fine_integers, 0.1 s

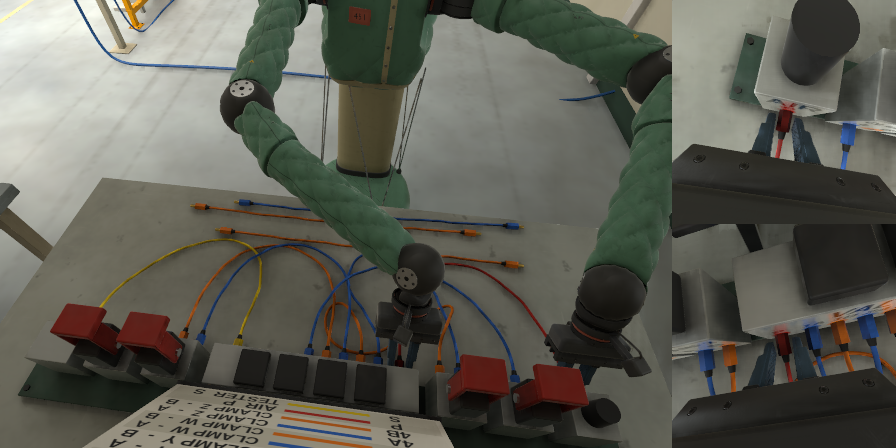R 1045 152 54, 50 1 -87, 3 -100 0, 24. L 1038 462 53, 50 1 -87, 3 -100 0, 24. Base. Camera 1254 53 764, -59 -8 -81, -15 99 1
104502,15157,5389,-30272,-400,-8142,2392,103803,46179,5253,-30281,-413,-8089,2393,0,0,0

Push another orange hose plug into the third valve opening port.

104480,15172,5470,-30273,-401,-8133,2392,103784,46181,5326,-30277,-408,-8091,2393,6,1,-1
